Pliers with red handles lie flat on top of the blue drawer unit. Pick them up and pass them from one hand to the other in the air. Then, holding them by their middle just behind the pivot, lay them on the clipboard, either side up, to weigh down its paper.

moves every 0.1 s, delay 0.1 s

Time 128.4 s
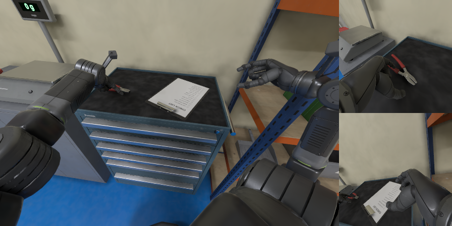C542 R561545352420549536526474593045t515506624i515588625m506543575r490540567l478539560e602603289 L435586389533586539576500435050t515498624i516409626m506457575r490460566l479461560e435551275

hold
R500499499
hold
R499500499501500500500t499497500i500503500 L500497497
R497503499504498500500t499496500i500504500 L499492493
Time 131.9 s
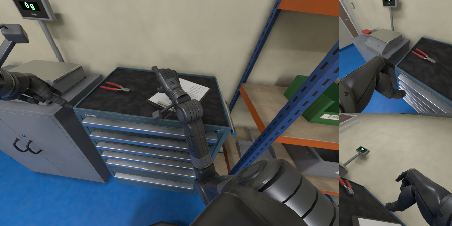C542 R488564377459540582472409530050t515502624i515592625m506543575r490540567l478539560e544629294 L419560331534586539576500435050t515498624i516409626m506457575r490460566l479461560e382541230

hold
hold
R489499501501502498500e494499505
R476500503501504495500e486497509
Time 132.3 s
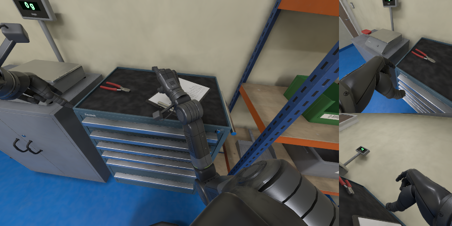C542 R488564377459540582472409530050t515502624i515592625m506543575r490540567l478539560e544629294 L419560332533586539576500435050t515498624i516409626m506457575r490460566l479461560e383541231

R460501507502507492500e477493516
R452502510502509489500e474488521
R448503513502510486500e473483528
R448504515501511485500t500497500i501502500e474478534
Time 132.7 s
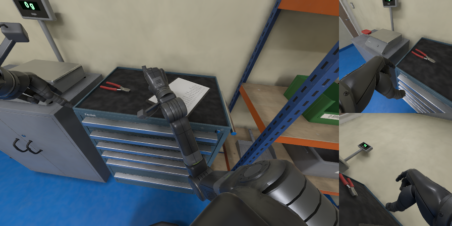C542 R473565381472542586464412532050t515502624i515592625m506543575r490540567l478539560e534625302 L419560332533586539576500435050t515498624i516409626m506457575r490460566l479461560e383540231

R451504517499511484500t500492500i501508500e475473537
R455504518497511483500t500489500i500510500e474468538
R461504519495510483500i500508499e472466534
R463505519493508483500e471464530
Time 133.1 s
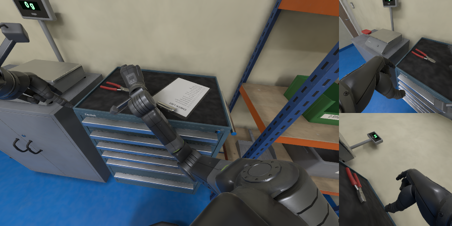C542 R455568387494548588451422539064t515493624i515601625m506543575r490540567l478539560e524613315 L419560331533586539576500435050t515498624i516409626m506457575r490460566l479461560e383541230

R466505519491507484500i500501500e472460530
R501499500500500500500
hold
hold
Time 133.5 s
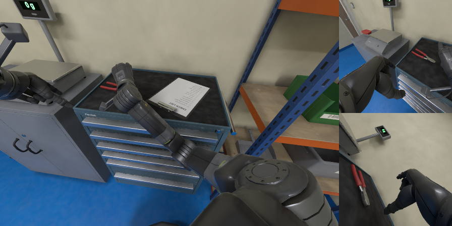C542 R451569390501551586447427544067t515491624i515603625m506543575r490540567l478539560e521611317 L419559331533586539576500435050t515498624i516409626m506457575r490460566l479461560e383541230

hold
L501499499
R502498498
R506497491
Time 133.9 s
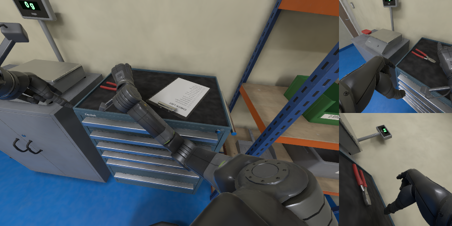C542 R451569390502551586447427544067t515491624i515603625m506543575r490540567l478539560e522611317 L419560331534586539576500435050t515498624i516409626m506457575r490460566l479461560e383541230

R511496481
R516495472
R518494467
R517494470
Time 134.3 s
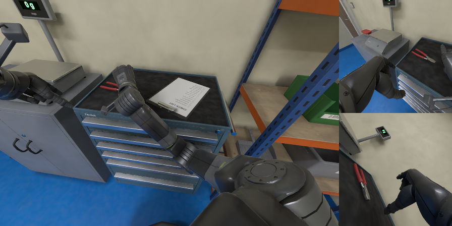C542 R456568381501551586447427544067t515491624i515603625m506543575r490540567l478539560e524614314 L419560331534586539576500435050t515498624i516409626m506457575r490460566l479461560e383541230

R514495476
R509497486
R504498493
Re502499502
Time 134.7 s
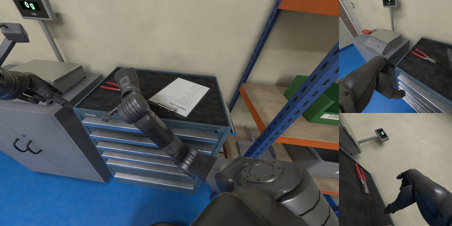C542 R460567375501551586447427544067t515491624i515603625m506543575r490540567l478539560e526616312 L419560331534586539576500435050t515498624i516409626m506457575r490460566l479461560e383541231

hold
hold
hold
R501497499 L501497499
R501492499e495497493 L501492498e502506503
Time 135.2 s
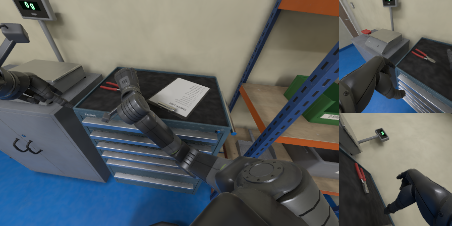C542 R460567374501551586447427544067t515491624i515603625m506543575r490540567l478539560e526616313 L419560331534586539576500435050t515498624i516409626m506457575r490460566l479461560e383541231

R501484499e491492486 L501484498e504507505
R501476498501500501500e489484482 L501477498e506503506
R501471498e489479484 L501471498e508496506
R501470499e490476487 L501470499e508493506
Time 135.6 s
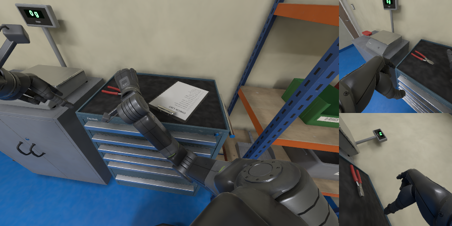C541 R458566376501550587448426543067t515491624i515603625m506543575r490540567l478539560e520618310 L418559333534586539576500435050t515498624i516409626m506457575r490460566l479461560e383548235

R500472499e491475489 L501472500e508490505
R500475500e494476490 L500476500e507489504
R500477500e496477490 L501477500e506489503
R501478500e497478491 L501478499e506488503
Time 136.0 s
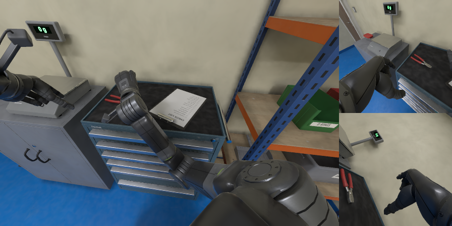C540 R456566379501550587448426543067t515491624i515603625m506543575r490540567l478539560e516618308 L416558336534586539576500435050t515498624i516409626m506457575r490460566l479461560e384554239

R501477499e496478491 L501477499e506488503
R501478499500500500500e496478491 L500478499e506489503
R500477499e494477491 L501477500e507489505
R500478499e494478490 L500477500e507490505
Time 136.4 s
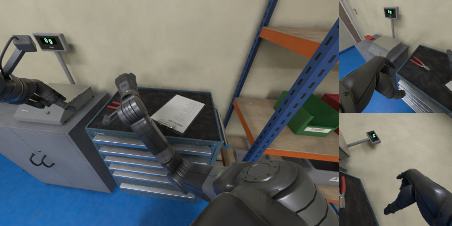C539 R455567381501550586448427543067t515491624i515603625m506543575r490540567l478539560e513619306 L414559338533586539576500435050t515498624i516409626m506457575r490460566l479461560e385559242

R500480499e494480489 L501481500e508494506
R501486499e495483487 L501486499e508499505
Re496491489 L501493499e507505505
hold
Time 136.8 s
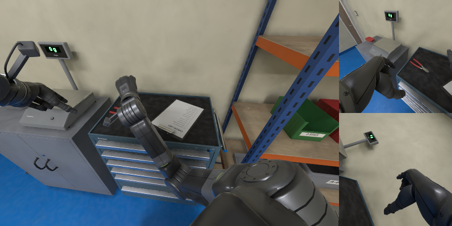C539 R454569382501550586448427543067t515491624i515603625m506543575r490540567l478539560e511621302 L414562338534586539576500435050t515498624i516409626m506457575r490460566l479461560e387565244

R501499499500500500500
hold
hold
R500499501500500499500
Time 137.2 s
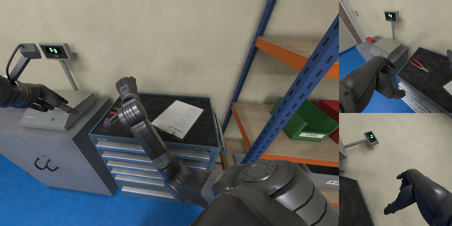C539 R454569382501550586448427543067t515491624i515603625m506543575r490540567l478539560e510621302 L414562338533586539576500435050t515498624i516409626m506457575r490460566l479461560e387566245

R496506508498499497500e505496511
R491513516496499494500e511492523
R485521526494497490500e518484538
R482525531492496486500e521475547
